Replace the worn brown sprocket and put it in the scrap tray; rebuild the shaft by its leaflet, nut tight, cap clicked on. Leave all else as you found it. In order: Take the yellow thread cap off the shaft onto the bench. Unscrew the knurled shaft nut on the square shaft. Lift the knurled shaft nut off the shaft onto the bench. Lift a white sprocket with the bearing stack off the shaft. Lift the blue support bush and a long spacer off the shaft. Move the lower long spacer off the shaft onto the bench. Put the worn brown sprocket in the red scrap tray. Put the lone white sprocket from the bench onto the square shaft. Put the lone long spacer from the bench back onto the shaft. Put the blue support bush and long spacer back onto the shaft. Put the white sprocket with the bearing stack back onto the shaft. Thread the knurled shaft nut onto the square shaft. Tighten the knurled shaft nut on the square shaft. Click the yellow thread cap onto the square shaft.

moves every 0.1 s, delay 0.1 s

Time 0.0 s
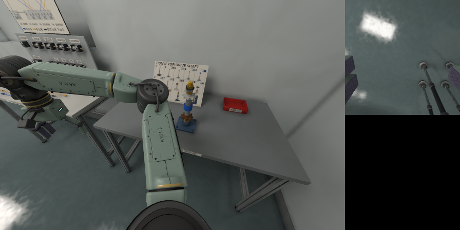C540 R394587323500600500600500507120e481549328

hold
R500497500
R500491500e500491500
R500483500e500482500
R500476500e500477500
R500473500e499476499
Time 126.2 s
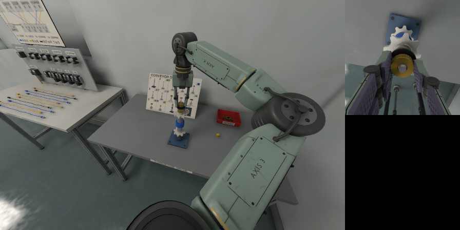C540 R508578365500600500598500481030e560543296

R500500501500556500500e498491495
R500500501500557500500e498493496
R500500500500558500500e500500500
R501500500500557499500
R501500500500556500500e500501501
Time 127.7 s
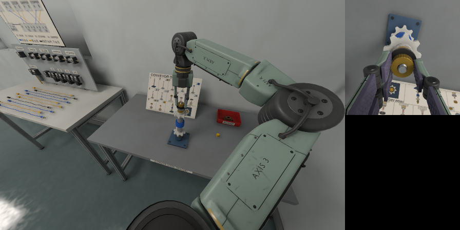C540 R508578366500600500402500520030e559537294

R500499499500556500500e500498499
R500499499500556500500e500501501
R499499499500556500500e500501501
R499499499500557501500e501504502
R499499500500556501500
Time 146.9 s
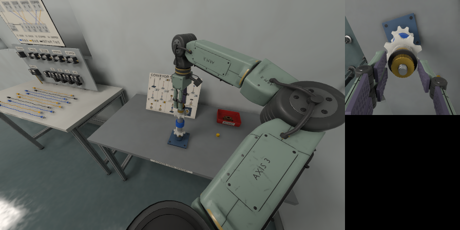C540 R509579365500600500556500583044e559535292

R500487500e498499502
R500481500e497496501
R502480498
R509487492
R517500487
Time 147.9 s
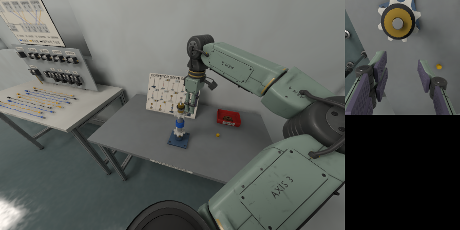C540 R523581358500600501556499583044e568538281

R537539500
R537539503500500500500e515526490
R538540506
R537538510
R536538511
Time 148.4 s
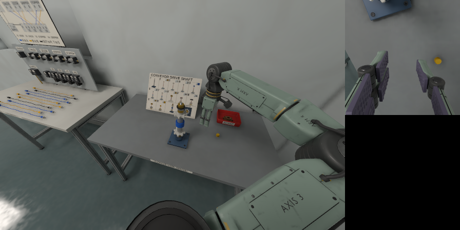C540 R544602358500600500556500583040e577551275

R536539513
R535539515
R534540518
R532540518
R527535516
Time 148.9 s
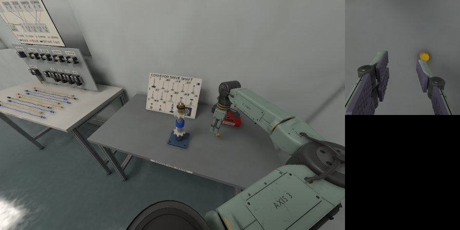C540 R563623366499600499556501583040e579563277

R521531514
R513525510
R506519506
R503510503
hold
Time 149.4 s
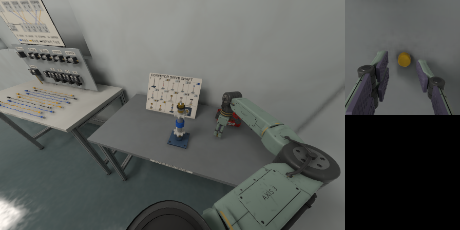C540 R573639372500600500556501583040e578571282

hold
hold
hold
R500504500
R501508500
R501509501
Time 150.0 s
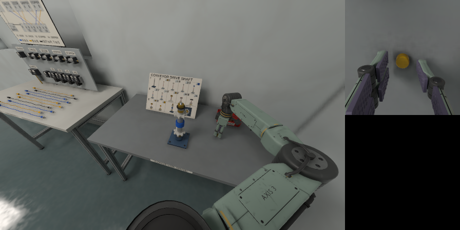C540 R573640372500600500556500583040e578572282

R500508501500500500469
R499507500
R500506500
R500504500
hold
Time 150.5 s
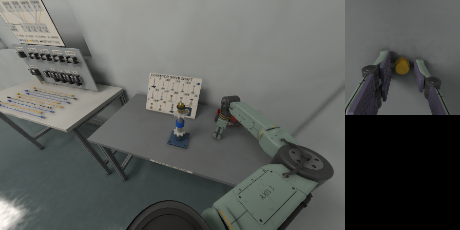C540 R573644372500600500556500583029e578574283

hold
hold
R500490500
R499479500
R496466499
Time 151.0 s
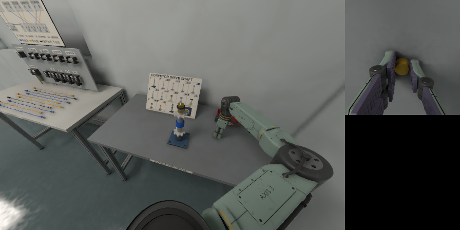C540 R573643372500600500556500583019e578573282

R492458499
R485452498e497478500
R478451498e496478500
R472451497
R469452497
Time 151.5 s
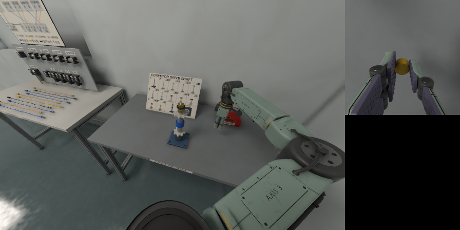C540 R567621372500600500556500583019e577563282

R467455497
R466457497
R464458496
R462459496
R460459496
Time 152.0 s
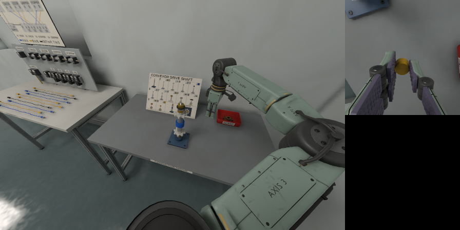C540 R549597370500600500557499582019e572549283

R459462496
R459465496
R456466496
R457471495e483486512
R459478496
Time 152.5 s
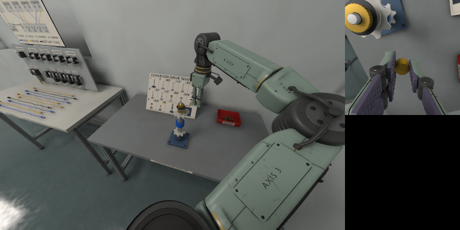C540 R527576367500600500556500583019e563537288

R465489497
R471496497
R481502498
R490504499
R496503500
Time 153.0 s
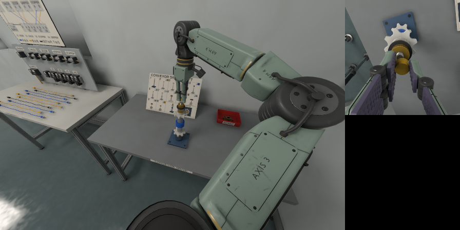C540 R510570366500600500557500583019e557533293

R499501500
hold
hold
R500503500
R500506500
R500508500
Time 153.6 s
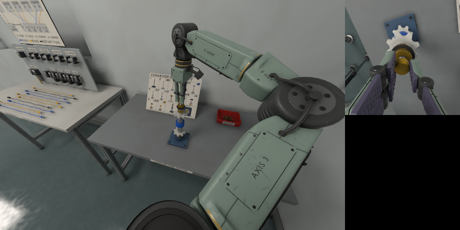C540 R508572366500600500556500583019e557533293

R500508500
R500508500
R500507500
R500507500
R500508500
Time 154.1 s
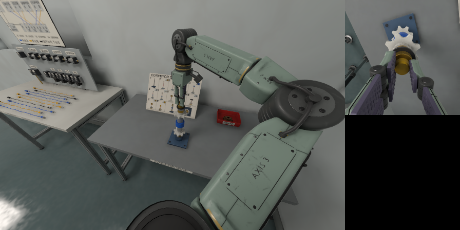C540 R508575366500600500556500583019e558535293

hold
hold
R500505500
R500502500
R500500500
R500498500
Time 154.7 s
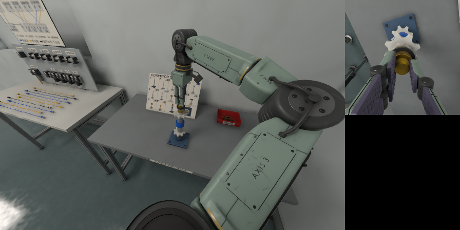C540 R509575366500600500556500583019e558535293

hold
hold
R500498500500500500521
hold
hold
hold
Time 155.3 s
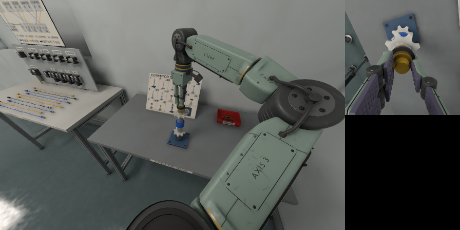C540 R509575366500600500556500583029e558534293

hold
hold
R500497500
R500492500
R499485499
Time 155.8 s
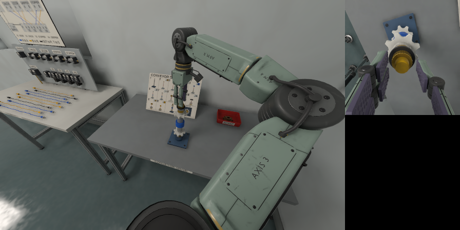C540 R509574366500600500556500583040e558534293

R499478498500499500500
R499475493500497500500
R499477484500494500500
R498484477500493500500
R498489472500492500500e510499485
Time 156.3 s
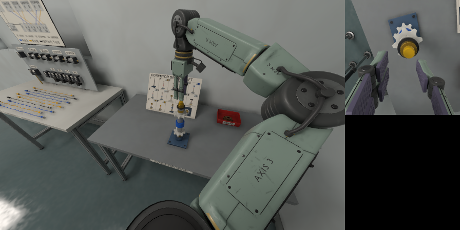C540 R508563361500600500551500586040e556530291

R497493471500491500540
R497496470499490500540
R497498469499490500540
R497500470499490500540e514511490
R498502470499491500537e514513492
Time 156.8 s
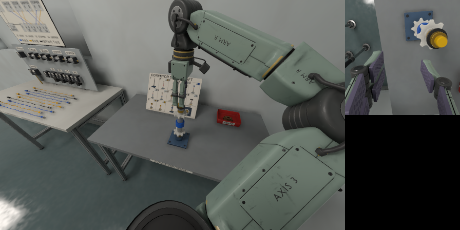C540 R506560345500600501536499593057e562529282

R498504471499492500500e512510490
R497505473499493501500
R497505479499495501500
R499504488499497500500
R500502495
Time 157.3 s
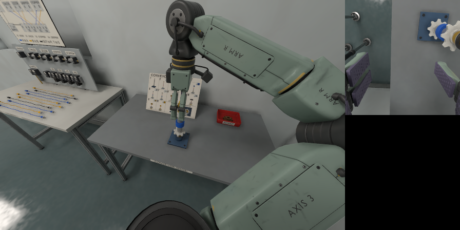C540 R505562331500600501524500597090e568534276

hold
hold
hold
hold
hold
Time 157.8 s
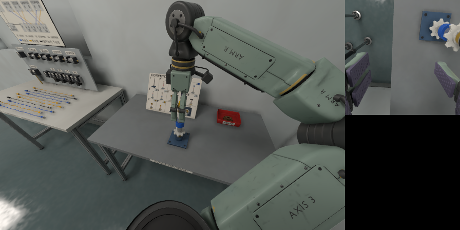C540 R505562331500600500523500597090e569535276

hold
hold
hold
hold
hold
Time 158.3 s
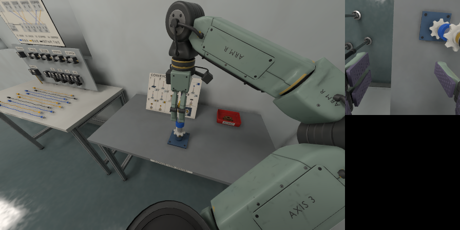C540 R505562331500600500523500597090e568535276

done
